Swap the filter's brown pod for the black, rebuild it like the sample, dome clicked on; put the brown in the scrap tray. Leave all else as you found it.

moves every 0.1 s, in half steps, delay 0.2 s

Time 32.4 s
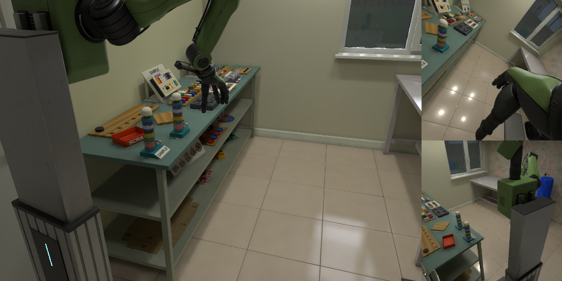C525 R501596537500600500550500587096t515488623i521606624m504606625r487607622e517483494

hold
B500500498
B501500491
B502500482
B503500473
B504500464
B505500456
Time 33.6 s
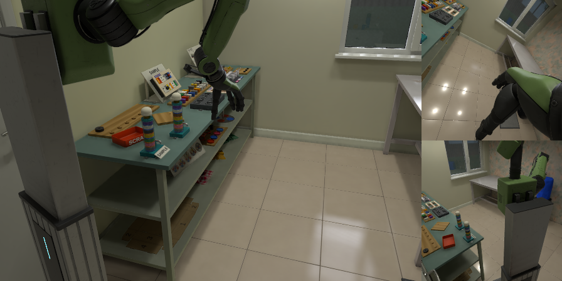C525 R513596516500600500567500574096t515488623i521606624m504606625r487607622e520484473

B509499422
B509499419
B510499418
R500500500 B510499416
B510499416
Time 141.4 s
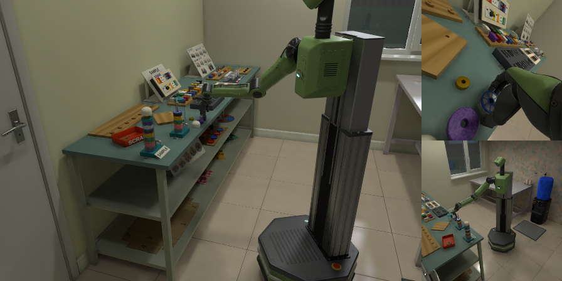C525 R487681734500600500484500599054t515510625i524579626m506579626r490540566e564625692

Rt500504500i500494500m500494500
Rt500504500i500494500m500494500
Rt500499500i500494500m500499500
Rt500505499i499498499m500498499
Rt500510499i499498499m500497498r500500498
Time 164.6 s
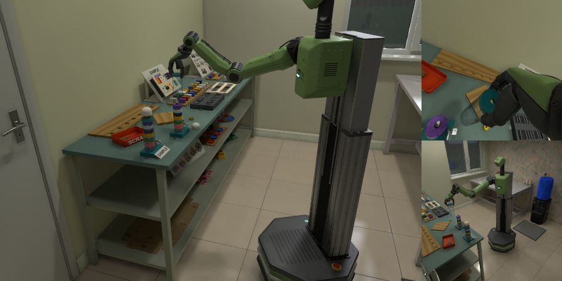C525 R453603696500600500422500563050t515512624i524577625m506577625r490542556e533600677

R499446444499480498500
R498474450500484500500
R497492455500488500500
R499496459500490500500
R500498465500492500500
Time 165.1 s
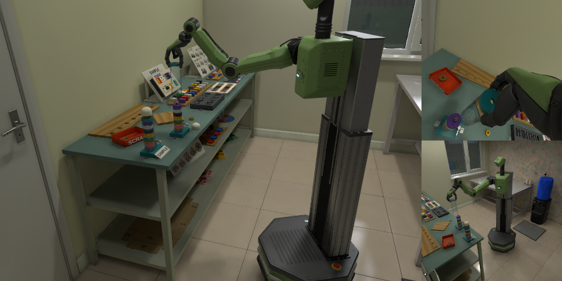C525 R453589682500600500412500547050t515512624i524577625m507577625r490542556e527592670

R500500472500494500500
R499500482500496500500
R500500488
R499498494
R501498497500500500500
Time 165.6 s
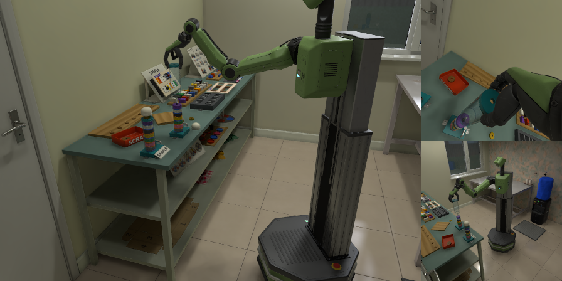C525 R453589675500600500409500542050t515512624i524577625m507577625r490542556e526593666

hold
hold
R503514501500502500500
R503528501500504500500
R503542501500506500500
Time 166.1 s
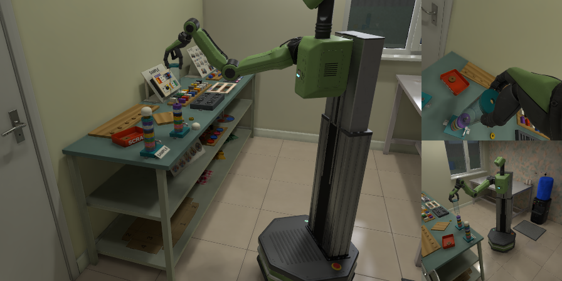C525 R453589675500600500409500542050t515512624i524577625m507577625r490542556e526593665

R503546501500506500500
R503540501
R502526499500502500500t500515498m500491498r499501500
R500514500
R500510500
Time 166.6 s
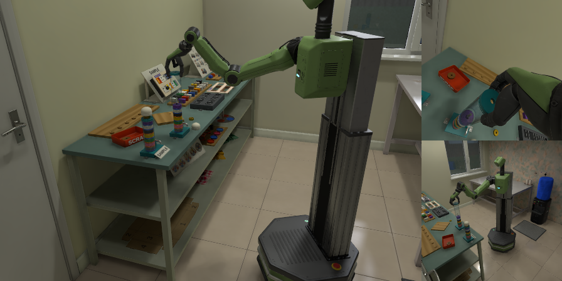C525 R454599675500600500411500546050t515512624i524577625m507577625r490542556e529600666

R500506500
hold
R502498499500500500500
R502498499
hold
hold
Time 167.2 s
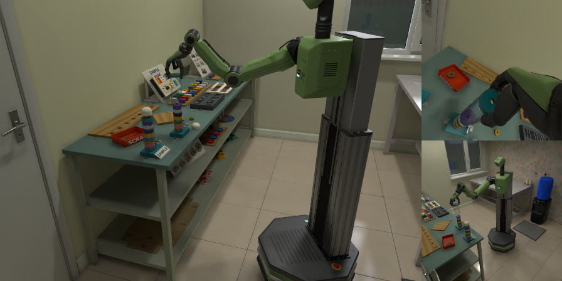C525 R454602675500600500411500546050t515512624i524577625m507577625r489543556e530602666

R500512500500502500500
R500526500
R499542498500502500500
R499550498500502500500
R499554498500502500500
R500552500500502500500
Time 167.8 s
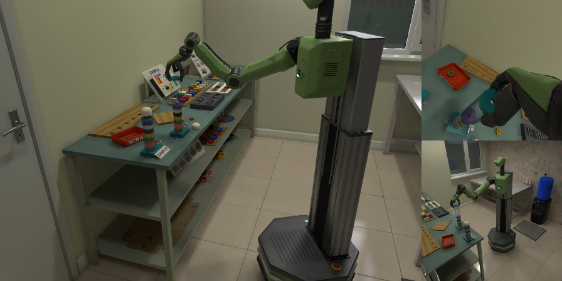C525 R453607675500600500412500547050t515512624i524577625m507577625r489543556e532605667

R500552500500502500500
R499554498
R499554498
R500550500500502500500
R500540500
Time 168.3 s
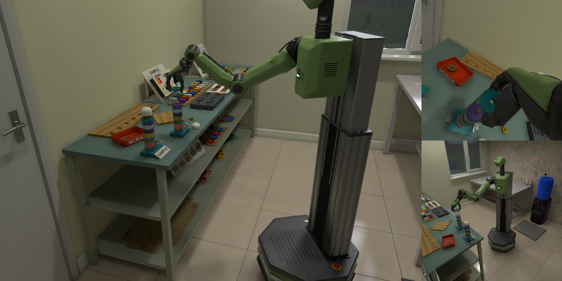C525 R453621675500600500413500549050t515512624i524577625m507577625r489543556e536613667

R500530500
R502524499
R502524499
R499532498
R499536498
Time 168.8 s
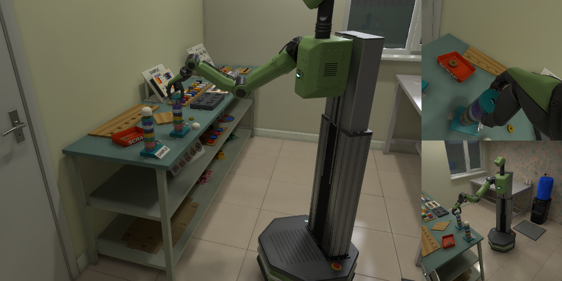C525 R453632675500600500413500549050t515512624i524577625m507577625r489543556e540618667

R500530500
R500518500
R502506499501500502500
hold
hold
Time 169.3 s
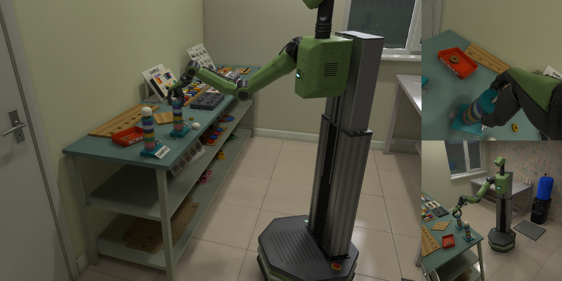C525 R453639675500600500413500549050t515512624i524577625m507577625r489543556e542621667

hold
Rt500512499i499495499m500493498
R500500500t500504500i500498500m500498500
Rt500499500i500501500m500501500
Rt500498500i500502500m500502500
Rt500497500i500503500m500503500
R499496498t500496500i500504500m500504500
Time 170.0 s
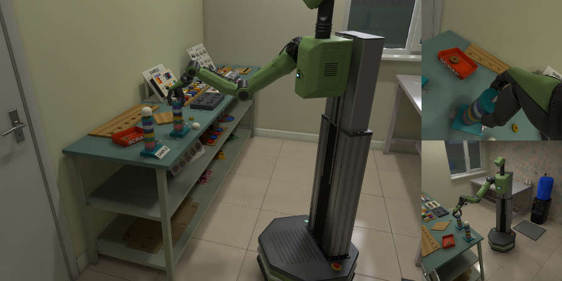C525 R453639675500600500413500549053t515510624i524578625m507578625r489543556e542621667

R499484498t500495500i500508500m500508500r500498504
R500468500t500498500r500499505
R500446504500502500500r501499505
R503434512500504500500r501499506
R510450536500514500500
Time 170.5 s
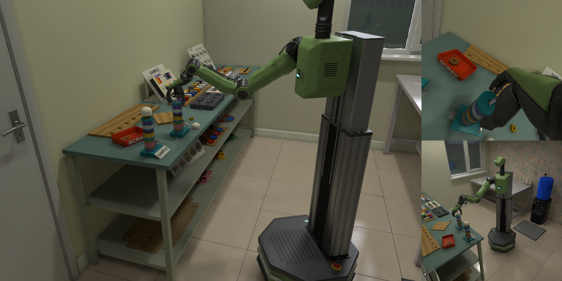C525 R453635675500600500413500549066t515506624i524587625m507587625r489542560e541620667

R518478561500522500500r500499504
R521510581499530498500
R523534589499534498500
R523554589500532500500
R523564584503530501500
